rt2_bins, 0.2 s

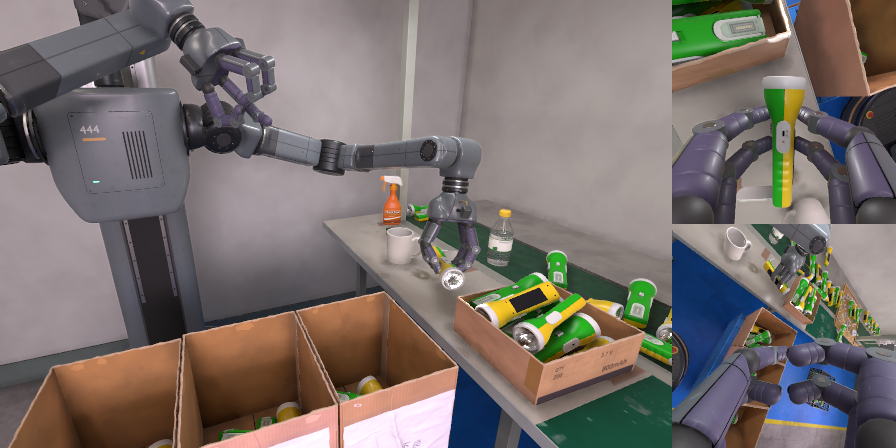R 397 278 449, 35 57 -75, 74 32 59, 0, tips 0 0 176, 22 13 130, -22 14 130, -22 -13 130. L 482 672 95, 15 -18 -97, -42 -90 10, 29, tips 23 23 175, 22 -25 175, -22 -21 175, -22 20 176. Camera 1068 119 481, -86 39 -34, 41 91 -1

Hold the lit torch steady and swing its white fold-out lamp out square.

0 128 128 128 128 128 128 255 128 128 128 128 128 128 128 128 128 128 128 128 133 145 103 141 126 113 231 128 128 128 128 128 128 128 128 128 128 128 128
